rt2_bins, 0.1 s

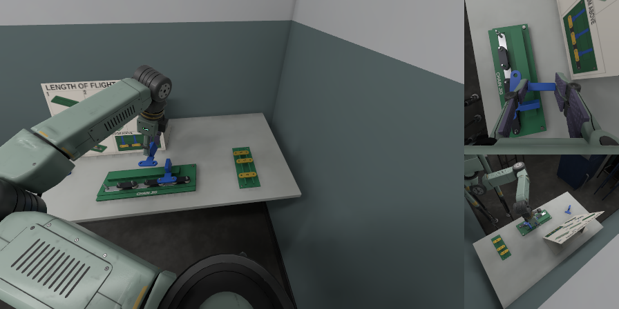R 709 249 126, 10 37 -92, 99 -14 5, 49. Base. Camera 237 -7 529, 70 -6 -71, -8 -100 0

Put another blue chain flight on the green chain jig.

0 120 138 122 132 129 139 171 128 128 128
